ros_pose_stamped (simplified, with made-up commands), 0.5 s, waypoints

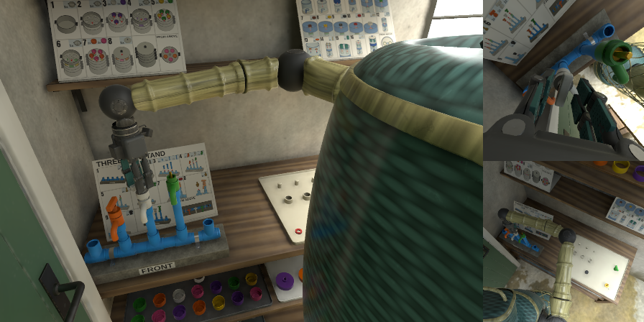R 626 346 309, -1 0 -100, -91 -42 1, 40. Base. Camera -90 328 722, 81 -34 -48, -41 -91 -4
pose: {position: {x: 0.6264, y: 0.3459, z: 0.3087}, orientation: {x: 0.843, y: -0.538, z: -0.002, w: 0.003}}
gripper: {position: 0.0402}
base: {forward: 0.0000, left: 0.0000, turn_left: 0.000}

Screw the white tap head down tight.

pose: {position: {x: 0.6260, y: 0.3462, z: 0.3084}, orientation: {x: 0.845, y: -0.535, z: -0.002, w: 0.002}}
gripper: {position: 0.0002}
